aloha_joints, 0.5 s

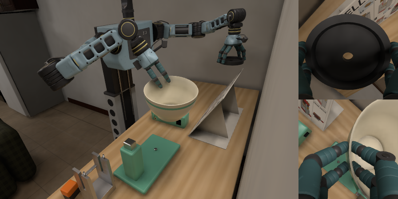R joints 28 76 -6 133 -95 86 -88, 437 -253 370, 45 24 -86, 67 -73 14, 0, tips 19 -4 129, 19 7 131, -19 7 131, -19 -4 130. L joints 82 45 -65 83 -99 105 -93, 552 266 328, 4 -4 -100, -61 -79 0, 112, tips 19 67 130, 19 -68 130, -19 -69 130, -19 68 130. Torso joints 772. Base. Camera 779 -769 625, -56 69 -47, 80 59 -8
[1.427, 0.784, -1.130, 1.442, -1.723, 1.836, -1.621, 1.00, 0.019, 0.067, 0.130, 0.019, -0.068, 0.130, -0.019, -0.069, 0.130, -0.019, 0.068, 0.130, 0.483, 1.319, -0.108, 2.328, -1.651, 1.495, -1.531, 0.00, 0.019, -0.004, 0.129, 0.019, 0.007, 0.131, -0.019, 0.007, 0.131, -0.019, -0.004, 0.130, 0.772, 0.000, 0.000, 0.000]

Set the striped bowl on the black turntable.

[1.426, 0.786, -1.130, 1.447, -1.722, 1.836, -1.620, 0.93, 0.018, 0.050, 0.135, 0.019, -0.044, 0.136, -0.019, -0.038, 0.137, -0.018, 0.039, 0.137, 0.481, 1.323, -0.103, 2.335, -1.652, 1.494, -1.527, 0.00, 0.019, 0.028, 0.103, 0.019, -0.040, 0.077, -0.019, -0.040, 0.075, -0.019, 0.040, 0.081, 0.772, -0.066, -0.062, -0.249]
